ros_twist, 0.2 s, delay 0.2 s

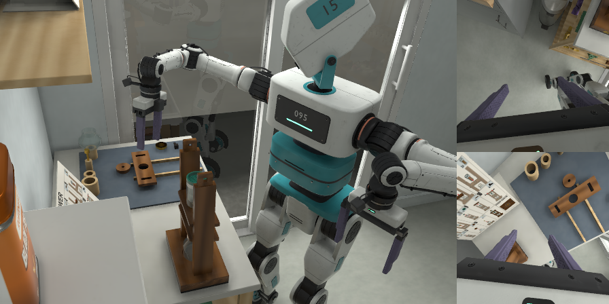R 446 -395 279, 12 3 -99, -93 -35 -12, 81. L 329 369 267, 0 0 -100, 0 -100 0, 128. Base. Camera 1129 646 1042, -60 -58 -54, -72 69 5

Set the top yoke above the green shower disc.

right_twist: {linear: {x: -0.054, y: -0.146, z: -0.168}, angular: {x: 0.03, y: 0.14, z: -0.70}}
right_gripper: {position: 0.081}
left_twist: {linear: {x: 0.000, y: 0.000, z: 0.000}, angular: {x: 0.00, y: 0.00, z: 0.00}}
left_gripper: {position: 0.128}
cmd_vel: {linear: {x: 0.000, y: 0.000}, angular: {z: 0.00}}
